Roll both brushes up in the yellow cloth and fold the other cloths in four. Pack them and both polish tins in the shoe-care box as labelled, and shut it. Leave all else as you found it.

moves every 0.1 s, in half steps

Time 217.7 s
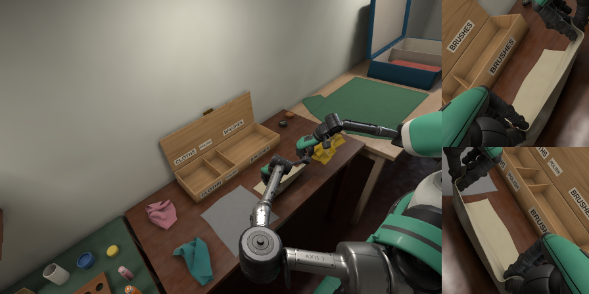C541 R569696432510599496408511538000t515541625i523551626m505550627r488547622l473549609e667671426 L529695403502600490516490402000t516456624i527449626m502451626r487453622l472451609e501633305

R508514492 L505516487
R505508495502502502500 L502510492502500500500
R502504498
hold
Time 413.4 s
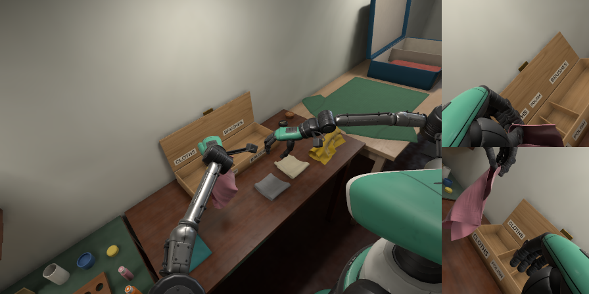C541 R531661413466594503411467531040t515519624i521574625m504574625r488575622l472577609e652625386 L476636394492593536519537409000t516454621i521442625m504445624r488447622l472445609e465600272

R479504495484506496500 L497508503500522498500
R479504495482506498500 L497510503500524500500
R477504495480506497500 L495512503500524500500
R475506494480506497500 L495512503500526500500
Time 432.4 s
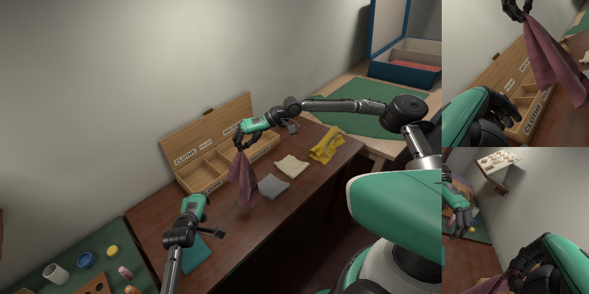C541 R499639402458591497409458494000t514546622i522555625m504554624r488551622l472553609e623617395 L460667361505591540490541409032t515477624i521430625m504430625r488429622l472427609e456632237

hold
hold
hold
hold
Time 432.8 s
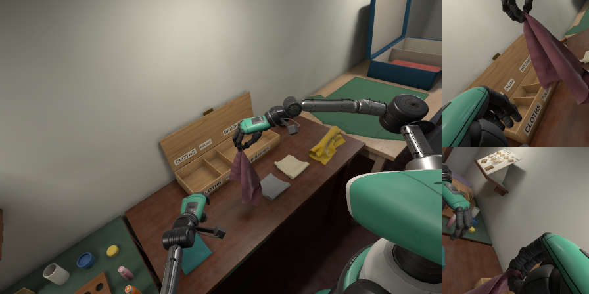C541 R499639402458591497409458494000t514546622i522555625m504554624r488551622l472553609e623617395 L460667361505591540490541409032t515477624i521430625m504430625r488429622l472427609e456632237

hold
hold
hold
hold
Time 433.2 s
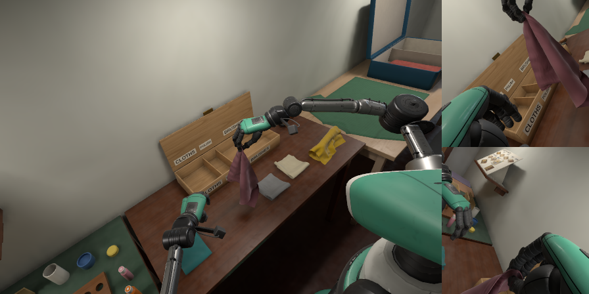C541 R499639402458591497409458494000t514546622i522555625m504554624r488551622l472553609e623617395 L460667361505591540490541409032t515477624i521430625m504430625r488429622l472427609e456632237

hold
hold
hold
hold
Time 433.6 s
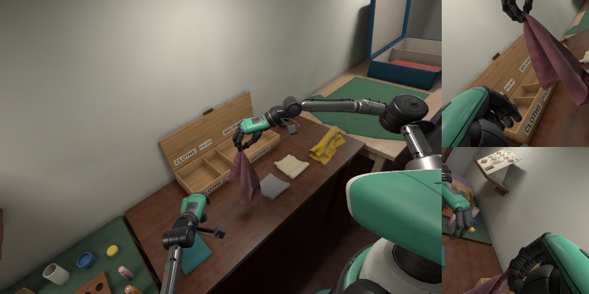C541 R499639402458591497409458494000t514546622i522555625m504554624r488551622l472553609e623617395 L460667361505591540490541409032t515477624i521430625m504430625r488429622l472427609e456632237

hold
hold
hold
hold
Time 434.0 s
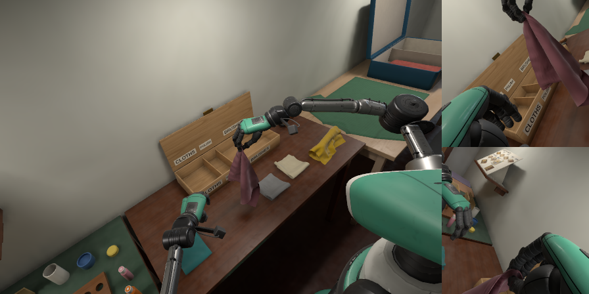C541 R499639402458591497409458494000t514546622i522555625m504554624r488551622l472553609e623617395 L460667361505591540490541409032t515477624i521430625m504430625r488429622l472427609e456632237

hold
hold
hold
hold
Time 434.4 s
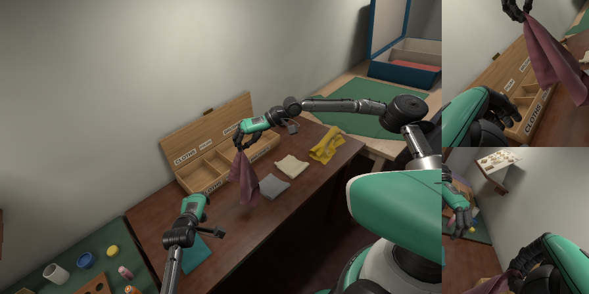C541 R499639402458591497409458494000t514546622i522555625m504554624r488551622l472553609e623617395 L460667361505591540490541409032t515477624i521430625m504430625r488429622l472427609e456632237

hold
hold
hold
hold
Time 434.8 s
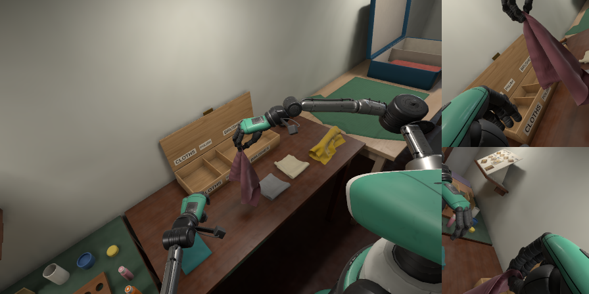C541 R499639402458591497409458494000t514546622i522555625m504554624r488551622l472553609e623617395 L460667361505591540490541409032t515477624i521430625m504430625r488429622l472427609e456632237

hold
hold
hold
hold
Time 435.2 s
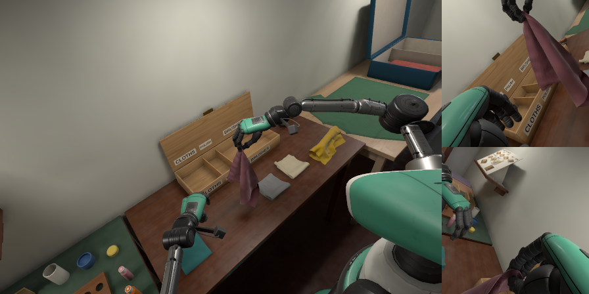C541 R499639402458591497409458494000t514546622i522555625m504554624r488551622l472553609e623617395 L460667361505591540490541409032t515477624i521430625m504430625r488429622l472427609e456632237

hold
hold
hold
hold
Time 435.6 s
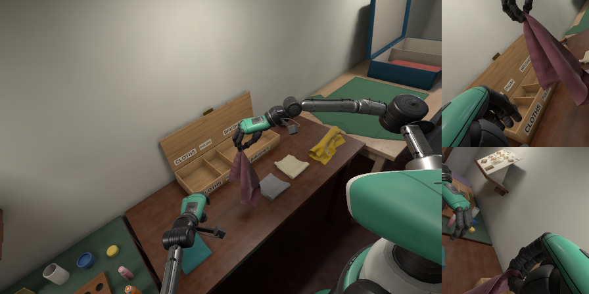C541 R499639402458591497409458494000t514546622i522555625m504554624r488551622l472553609e623617395 L460667361505591540490541409032t515477624i521430625m504430625r488429622l472427609e456632237

hold
hold
hold
hold
hold
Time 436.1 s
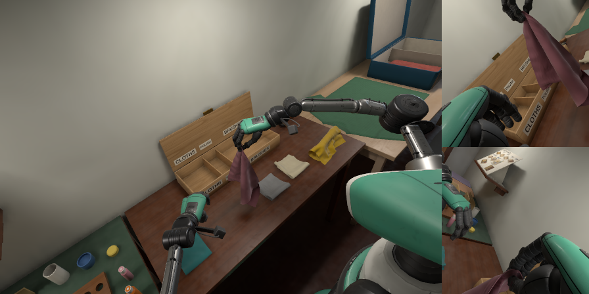C541 R499639402458591497409458494000t514546622i522555625m504554624r488551622l472553609e623617395 L460667361505591540490541409032t515477624i521430625m504430625r488429622l472427609e456632237

hold
hold
hold
hold
hold
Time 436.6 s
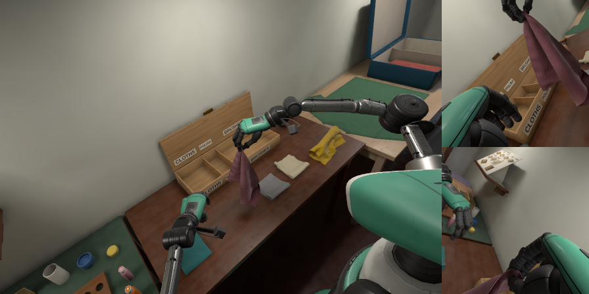C541 R499639402458591497409458494000t514546622i522555625m504554624r488551622l472553609e623617395 L460667361505591540490541409032t515477624i521430625m504430625r488429622l472427609e456632237

hold
hold
hold
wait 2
R502498502500506500500 L502498498498496498500
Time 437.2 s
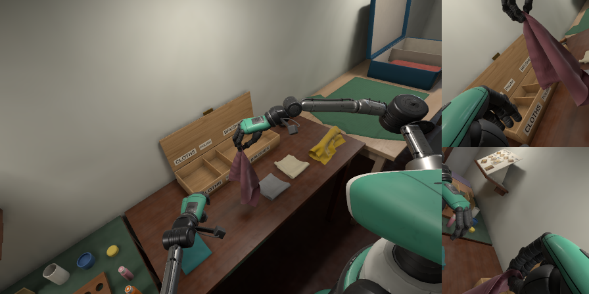C541 R499639402458591497409458494000t514546622i522555625m504554624r488551622l472553609e623617395 L460667361505591540490541409032t515477624i521430625m504430625r488429622l472427609e456632237

R503496505500512502500 L506498499495492493500
R503496507500516502500 L508498500494488490500
R504496509500518500500e507470489 L510498500494488490500
R504496509500520500500e509468488 L510500500494488488500
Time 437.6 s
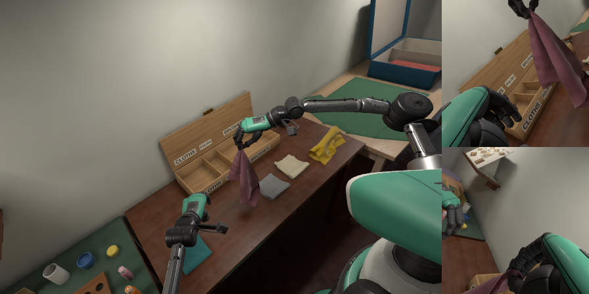C541 R499639404458591502409458504000t514546622i522555625m504554624r488551622l472553609e625613394 L462667361508592538499538407032t515477624i521430625m504430625r488429622l472427609e456631237

R506494510500522500500 L510500500494486488500
R506496512500524500500 L513500499495486487500
R506496512500524500500 L513498499495486487500i500499500m500499500
R506496512500526500500 L511498498495484487500
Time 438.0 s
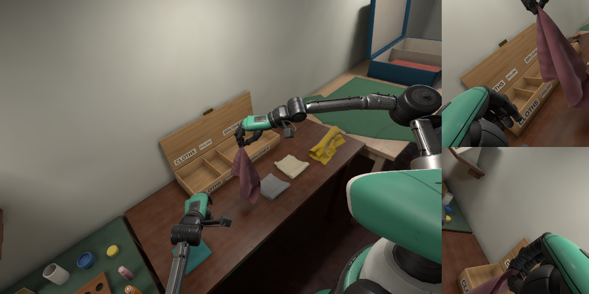C541 R501638406459591508411458518000t514546622i522555625m504554624r488551622l472553609e626608391 L464667361513593535511534407033t515477624i521429625m504429625r488429622l472427609e456630238

R505496513500528500500 L511498498495484487500
R505496513500528500500 L513500499495484485500
R505496513500530500500r500499500e494476488 L514500501497482485500
R505494513500530500500e490478490 L512500501497482485500
